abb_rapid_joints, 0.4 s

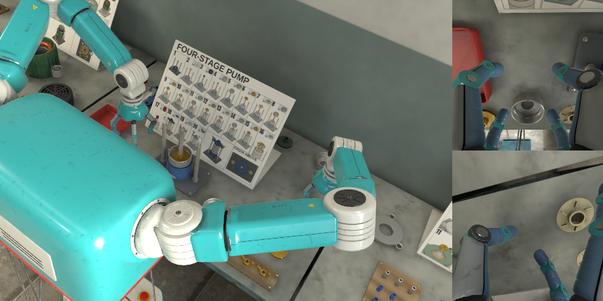R joints 93 78 -104 89 107 -69 -99, 495 -436 60, 0 1 -100, -54 84 1, 34, tips 0 -27 122, 95 0 110, 0 21 122, -95 0 109. L joints 112 49 -105 125 -79 60 46, 347 128 76, 0 0 -100, 71 -70 0, 81, tips 0 47 123, 47 0 124, 0 -47 123, -47 0 123. Torso joints 365. Base. Camera -299 -506 1004, 61 30 -74, 56 -82 13
T_ROB_R: MoveAbsJ [93.3,78.1,-103.6,88.6,107.1,-68.6,-98.9], vmax, fine, tool0;
T_ROB_R: g_MoveTo 34.3;
T_ROB_R: Set_thumb [0.0,-26.5,122.0];
T_ROB_R: Set_index [94.8,0.0,109.5];
T_ROB_R: Set_middle [0.0,21.1,121.7];
T_ROB_R: Set_ring [-95.2,0.0,109.3];
T_ROB_L: MoveAbsJ [112.3,49.4,-104.7,125.1,-79.0,60.2,45.9], vmax, fine, tool0;
T_ROB_L: g_MoveTo 80.6;
T_ROB_L: Set_thumb [0.0,47.4,123.1];
T_ROB_L: Set_index [46.7,0.0,123.5];
T_ROB_L: Set_middle [0.0,-46.6,123.3];
T_ROB_L: Set_ring [-47.1,0.0,123.0];
Set_torso [364.7];
Set_base [0.0,0.0,0.0];

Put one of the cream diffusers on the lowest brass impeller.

T_ROB_R: MoveAbsJ [93.5,78.2,-103.7,89.0,106.5,-68.5,-98.3], vmax, fine, tool0;
T_ROB_R: g_MoveTo 37.7;
T_ROB_R: Set_thumb [0.0,-26.0,123.5];
T_ROB_R: Set_index [96.5,0.0,108.6];
T_ROB_R: Set_middle [0.0,25.8,123.0];
T_ROB_R: Set_ring [-96.9,0.0,108.7];
T_ROB_L: MoveAbsJ [112.3,49.4,-104.8,125.2,-79.1,60.1,46.1], vmax, fine, tool0;
T_ROB_L: g_MoveTo 80.9;
T_ROB_L: Set_thumb [0.0,47.1,123.3];
T_ROB_L: Set_index [47.1,0.0,123.5];
T_ROB_L: Set_middle [0.0,-47.0,123.4];
T_ROB_L: Set_ring [-47.3,0.0,123.2];
Set_base [-0.7,0.0,0.0];
